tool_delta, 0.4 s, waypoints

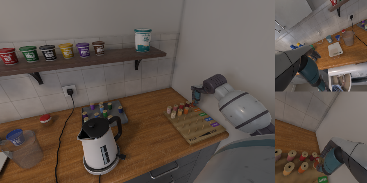R 391 517 717, 2 99 10, 15 -10 98, 12, tips 22 35 154, 24 79 155, 9 56 78. L -603 304 -72, 0 100 0, 64 0 -77, 119, tips 21 14 152, 30 -130 154, 6 -130 154. Base. Head -39 32. Camera 631, 0 52 85, 100 0 0

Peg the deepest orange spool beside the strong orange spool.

R500500504500500500488t501512497i502487497m500500500 L500500500 B500500500
